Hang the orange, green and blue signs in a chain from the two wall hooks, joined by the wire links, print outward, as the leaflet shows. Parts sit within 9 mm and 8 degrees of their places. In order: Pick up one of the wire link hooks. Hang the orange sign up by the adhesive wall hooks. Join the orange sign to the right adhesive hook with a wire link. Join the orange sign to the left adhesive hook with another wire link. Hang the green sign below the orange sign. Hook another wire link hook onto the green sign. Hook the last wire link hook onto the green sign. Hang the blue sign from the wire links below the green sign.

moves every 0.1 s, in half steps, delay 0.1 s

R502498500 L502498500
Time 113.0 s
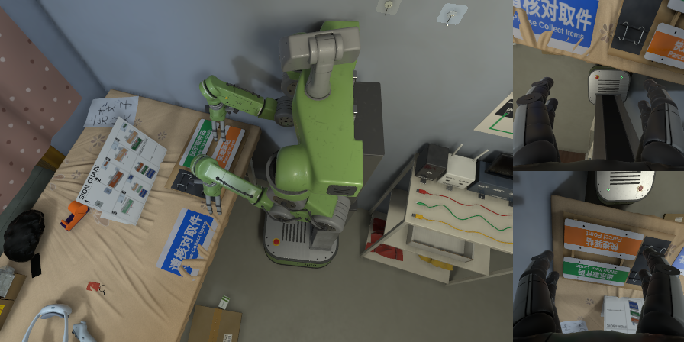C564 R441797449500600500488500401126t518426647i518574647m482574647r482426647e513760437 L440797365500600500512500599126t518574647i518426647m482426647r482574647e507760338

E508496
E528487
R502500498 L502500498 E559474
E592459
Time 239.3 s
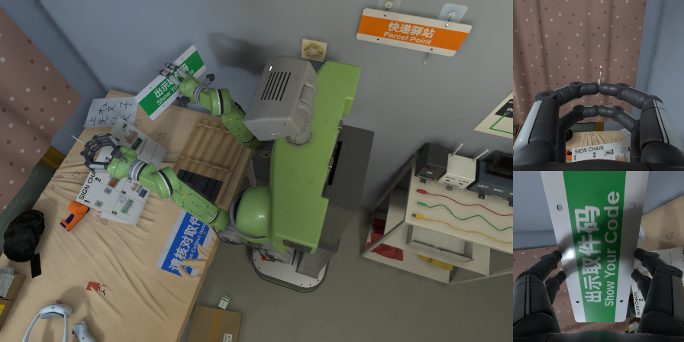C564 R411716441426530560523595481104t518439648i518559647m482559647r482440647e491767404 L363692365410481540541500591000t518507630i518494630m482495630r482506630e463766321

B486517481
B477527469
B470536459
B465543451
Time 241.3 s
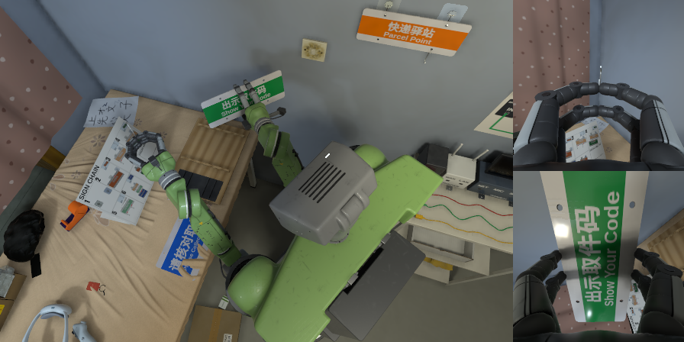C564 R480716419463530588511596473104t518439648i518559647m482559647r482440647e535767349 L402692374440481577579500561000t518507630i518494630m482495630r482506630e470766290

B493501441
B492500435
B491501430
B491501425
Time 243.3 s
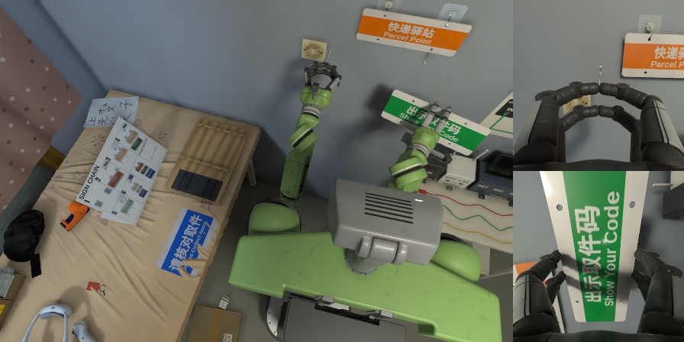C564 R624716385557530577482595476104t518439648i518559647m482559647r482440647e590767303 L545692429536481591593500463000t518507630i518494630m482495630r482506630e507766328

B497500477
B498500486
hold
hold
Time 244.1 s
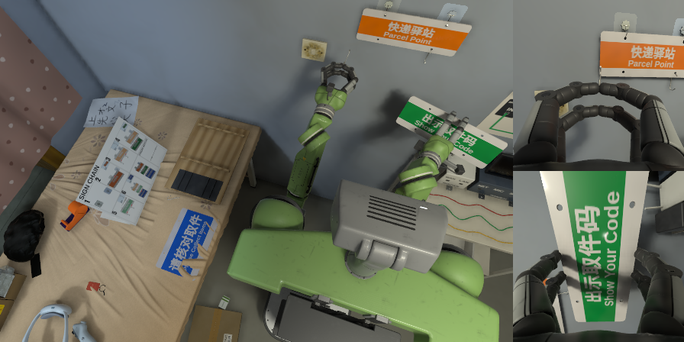C564 R629716379561530573481596478104t518439648i518559647m482559647r482440647e591767299 L554692428541481589591500458000t518507630i518494630m482495630r482506630e509766329

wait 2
L502498495496500501500
L506498494492500503500
L511498490489498504500
L513498489486498507500e515484512
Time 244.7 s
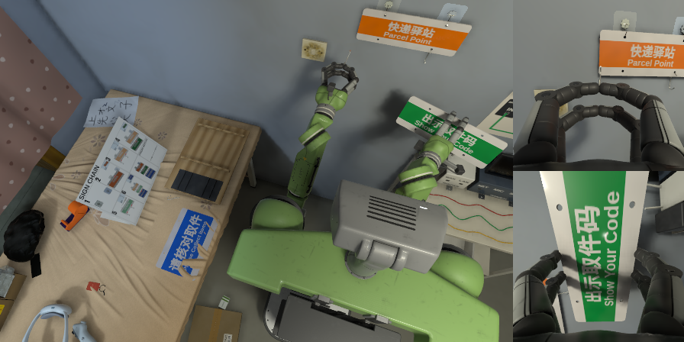C564 R629716379561530573481596478104t518439648i518559647m482559647r482440647e591767299 L555693427541484590591499458000t518507630i518494630m482495630r482506630e510764329

L513498489484498508500e517482517
L513498489485498505500e519482517
L513498489485498505500e519482517
L513500489484498508500e519480519
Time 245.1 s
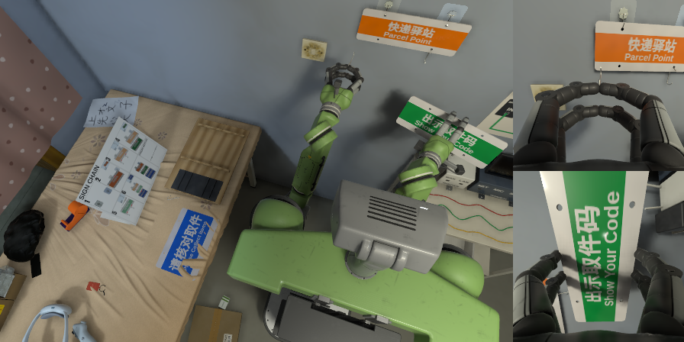C564 R630716379561530573481596478104t518439648i518559647m482559647r482440647e591767299 L558693425540496591592499460000t518507630i518494630m482495630r482506630e514760333

L513498489484498508500
L513498489484498508500
L513498489485498505500e520476516
L513498489485498505500e522478520
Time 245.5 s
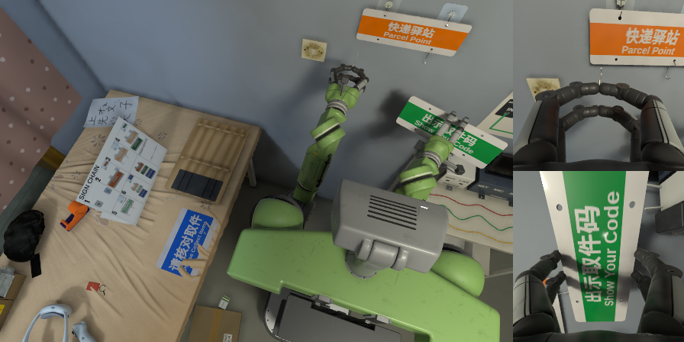C564 R630716379561530573481596478104t518439648i518559647m482559647r482440647e591767299 L561693424539509592592499461000t518507630i518494630m482495630r482506630e518755335

Re501500502 L513500489483498506500e520474516
Re501500504 L513498489484498508500e519470512
L513498489486498507500
Re501500504 L513498489485498505500e520472514
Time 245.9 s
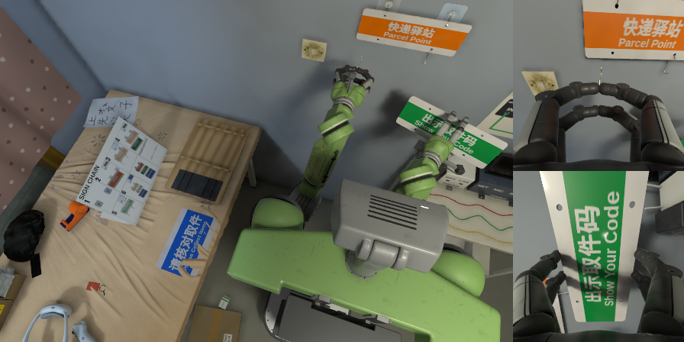C564 R630716379561530573481596478104t518439648i518559647m482559647r482440647e591767300 L564694422536521591593499463000t518507630i518494630m482495630r482506630e522749338

L513498489483498506500
L511498490484498508500
L513498489486500507500e522472514
L511500490485498505500
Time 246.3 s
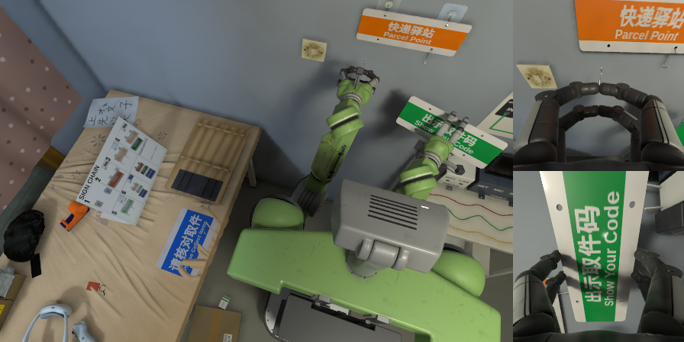C564 R630716379561530573481596478104t518439648i518559647m482559647r482440647e591767300 L567694420534533588593500464000t518507630i518494630m482495630r482506630e527743340

L514498491485498505500
L514498491486498507500e519470512
L513498493486498507500
L514498497485498505500
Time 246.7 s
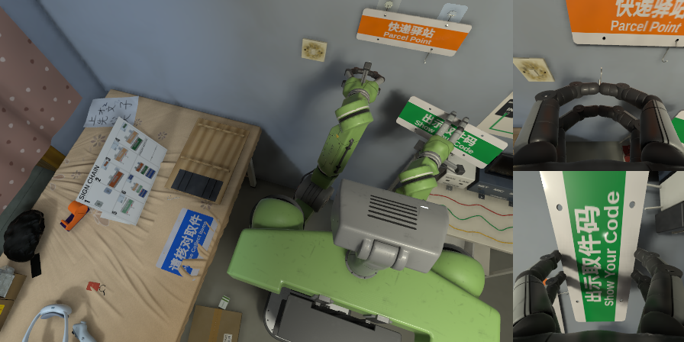C564 R630716379561530573481596478104t518439648i518559647m482559647r482440647e591767300 L570695419530545584594500466000t518507630i518494630m482495630r482506630e531737342

L514498510489500504500
L515498524494500502500
L513500531
L511498530
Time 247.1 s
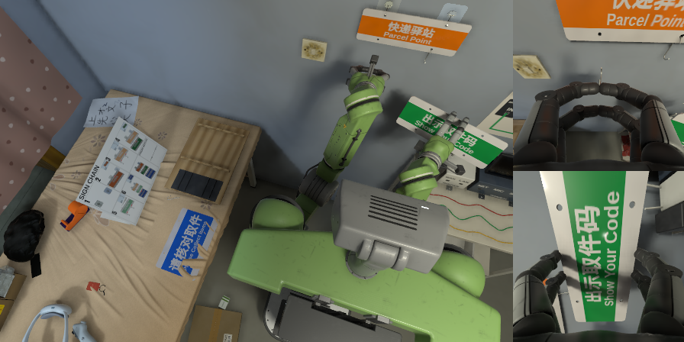C564 R630716379561530573481596478104t518439648i518559647m482559647r482440647e591767300 L573695422529550581594500466000t518507630i518494630m482495630r482506630e533732345

L504498518500500500500
hold
hold
hold
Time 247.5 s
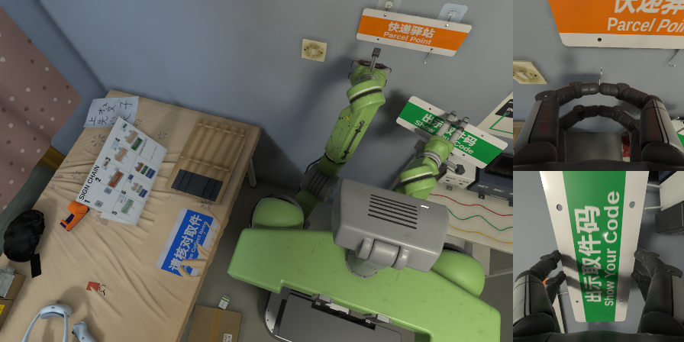C564 R630716379561530573481595478104t518439648i518559647m482559647r482440647e591767300 L574695426529551581594500466000t518507630i518494630m482495630r482506630e533731347

hold
hold
L503494509494498502500
L507490519487496505500
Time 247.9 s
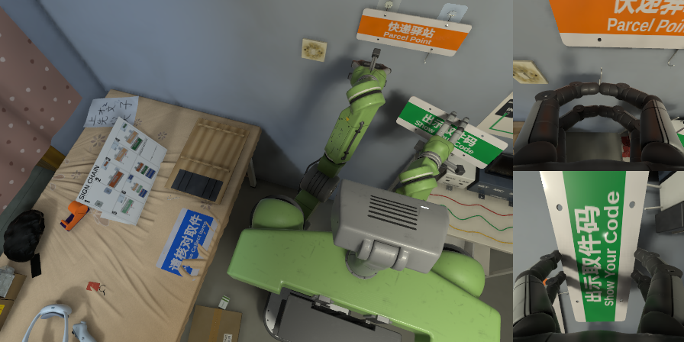C564 R630716379561530573481596478104t518439648i518559647m482559647r482440647e591767300 L574695426529551581594500466000t518507630i518494630m482495630r482506630e533729347

L511486526480494509500
L512484530476492510500
L511482530478492510500
L509482526480494509500
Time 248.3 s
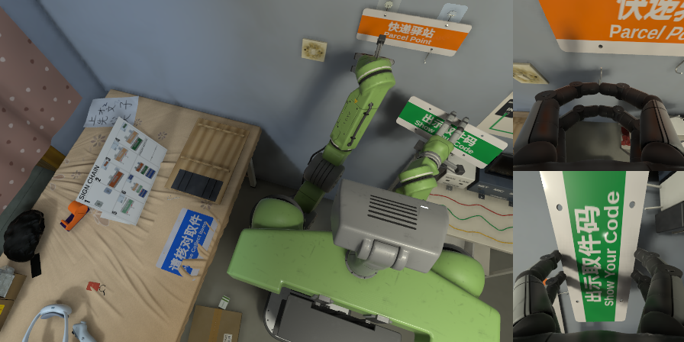C564 R630716379561530573481596478104t518439648i518559647m482559647r482440647e591767300 L576692432521564574596502471000t518507630i518494630m482495630r482506630e536713352

L507486521486496507500
L503486514492496503500
L501488508
L499486504
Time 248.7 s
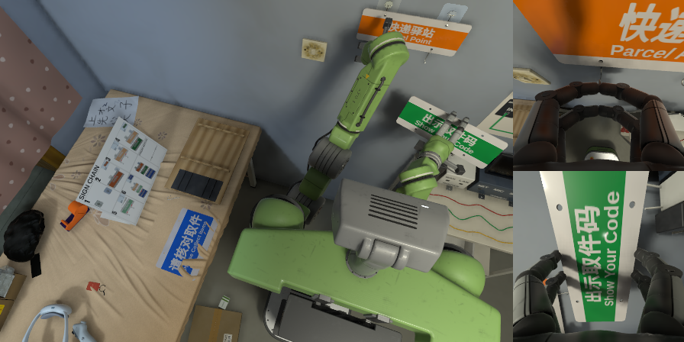C564 R630716379561530573481596478104t518439648i518559647m482559647r482440647e591767300 L578690437516572568597503474000t518507630i518494630m482495630r482506630e538704355

L500486500
L499488498
L499492496506502498500
L496496495509500497500e503524503
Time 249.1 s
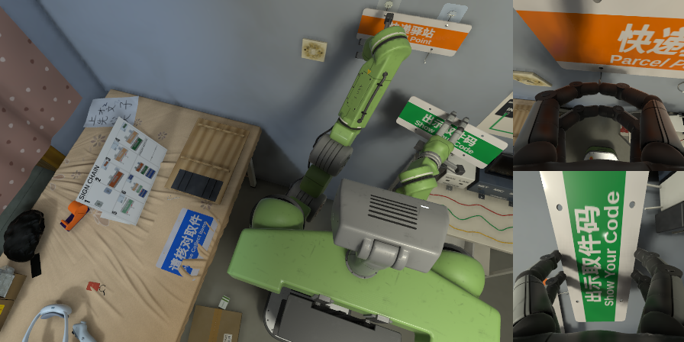C564 R630716379561530573481596478104t518439648i518559647m482559647r482440647e591767300 L578688437516572568597503474000t518507630i518494630m482495630r482506630e538703355

Re501496496 L496502495515500495500e504546501
L498508494521500493500
L498508494523500492500
L497510492523500492500
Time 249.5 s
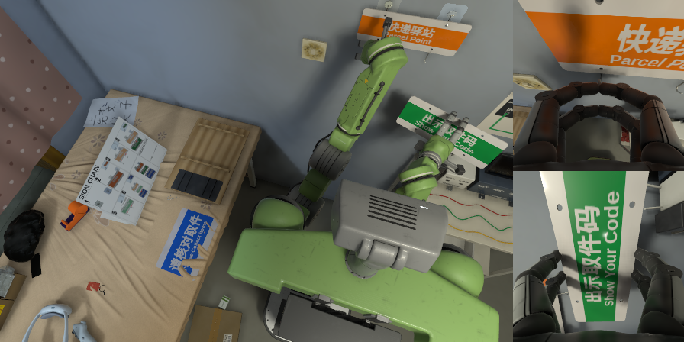C564 R630716379561530573481595477104t518439648i518559647m482559647r482440647e591767299 L578688437519562576597502474000t518507630i518494630m482495630r482506630e539714354

L496510495523500492500
L496512495523500492500
L497510497525500491500
L499510496525500491500
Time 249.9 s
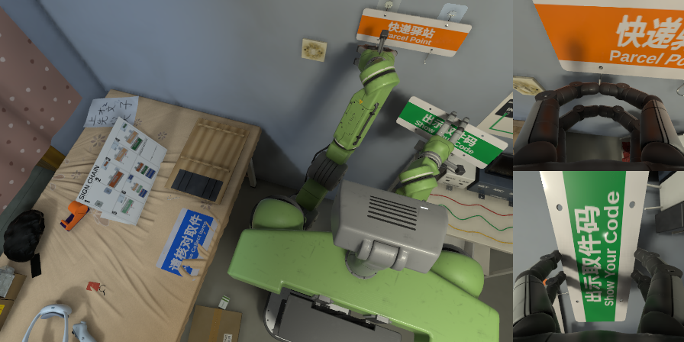C564 R630716379561530573481595478104t518439648i518559647m482559647r482440647e591767299 L578690436523547585597501474000t518507630i518494630m482495630r482506630e538728351

L499510496523500492500
L499508498523500492500
L498508501525500491500
L498510501525498491500
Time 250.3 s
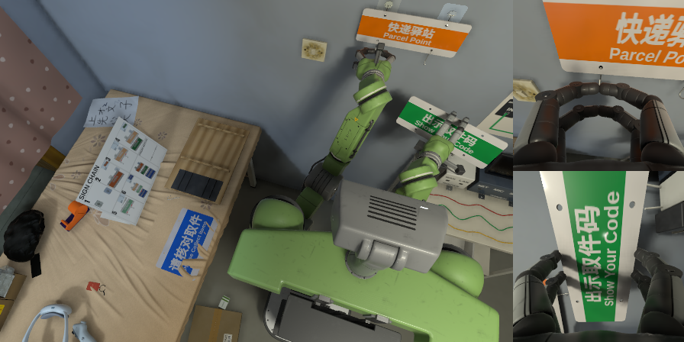C564 R630716379561530573481595478104t518439648i518559647m482559647r482440647e591767299 L578692436525531592597499474000t518507630i518494630m482495630r482506630e536740348

L499510498523498492500
L499508498523500492500
L498506501521500493500
L498504501517500494500
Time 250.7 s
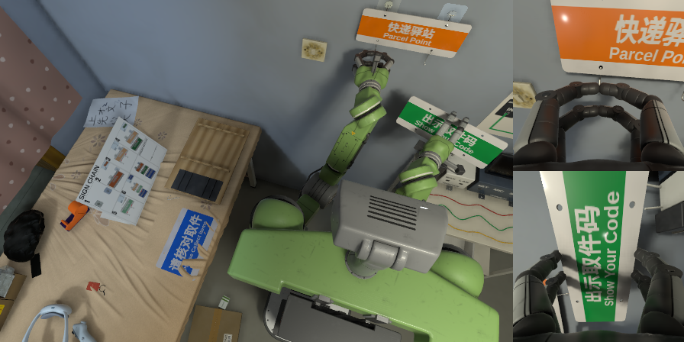C564 R630716379561530573481595478104t518439648i518559647m482559647r482440647e591767299 L578693437526514596597498474000t518507630i518494630m482495630r482506630e534750345

L500504500515500495500
L500504500515500495500
L500502500517500494500
L498502501517500494500
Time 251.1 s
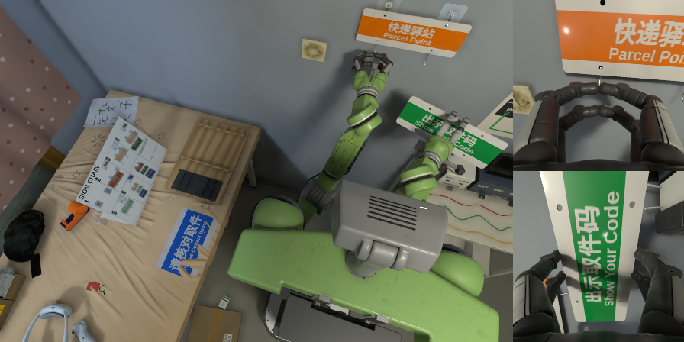C564 R630716379561530573481595478104t518439648i518559647m482559647r482440647e591767299 L579694437527502596596497474000t518507630i518494630m482495630r482506630e532756343

L499504503519500493500
L499504503519500493500
L501506502521500493500
L501506504521500493500
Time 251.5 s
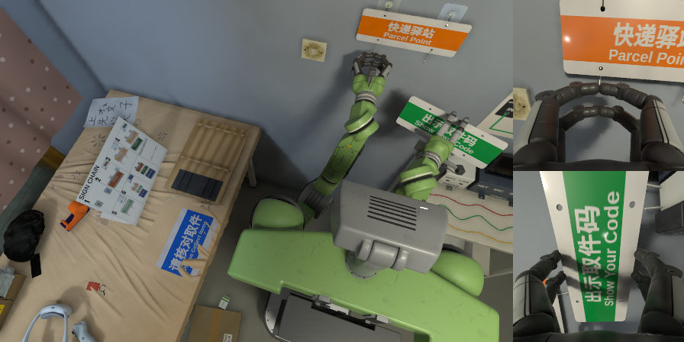C564 R630716379561530573481595478104t518439648i518559647m482559647r482440647e591767299 L579694438526488596596496473000t518507630i518494630m482495630r482506630e530763341

L499506504522500490500
L499506504524500490500
L501506502525500491500
L501506502525500491500
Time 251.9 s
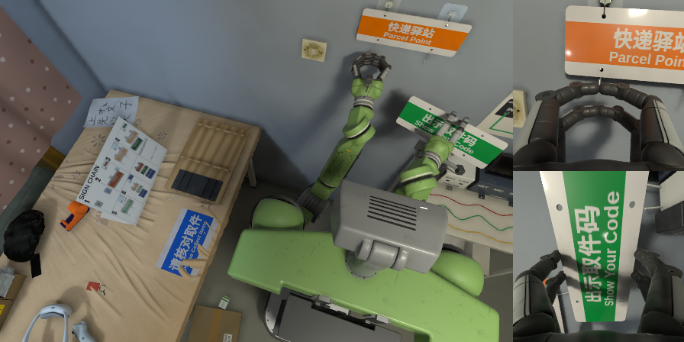C564 R630716379561530573481595478104t518439648i518559647m482559647r482440647e591767299 L579695440525470592596494472000t518507630i518494630m482495630r482506630e528769340

L501506504523500492500
L501506504517500494500
L500502500509500497500
hold
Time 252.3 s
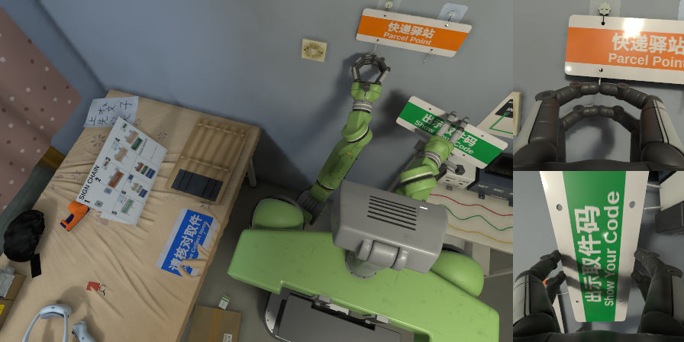C564 R630716379561530573481595478104t518439648i518559647m482559647r482440647e591767299 L579697440523458588596494471000t518507630i518494630m482495630r482506630e528773340

hold
L499506504
L502512512496500501500
L504514518494500502500
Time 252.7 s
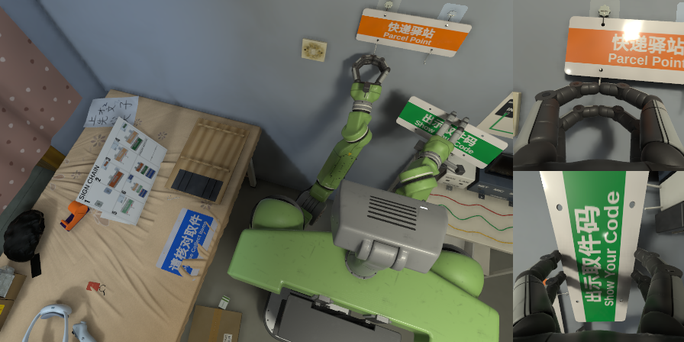C564 R630716379561530573481596478104t518439648i518559647m482559647r482440647e591767299 L580697441523458588596494471000t518507630i518494630m482495630r482506630e528773340

L504512518494500502500
L506510517494500502500
L505508515t500497498i500506497m500505497r500495497
L503504508498500501500t500499499i500502499m500502499r500498499
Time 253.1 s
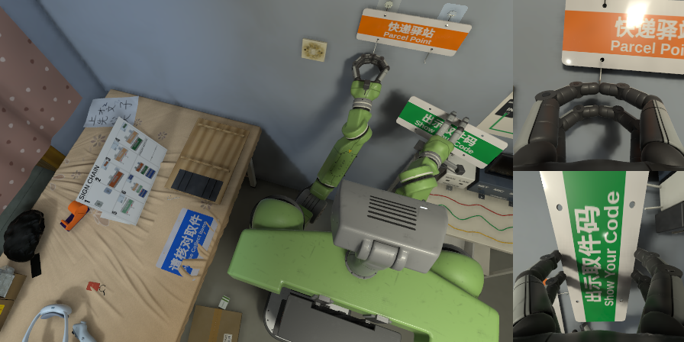C564 R630716379561530573481596478104t518439648i518559647m482559647r482440647e591767299 L581700445524462589596494472000t518507630i518494630m482495630r482506630e528772342

Lt500501500i500499500m500499500r500501500
Lt500502500i500498500m500499500r500501500
Lt500503500i500497500m500498500r500502500
Lt500506500i500493500m500494500r500506500
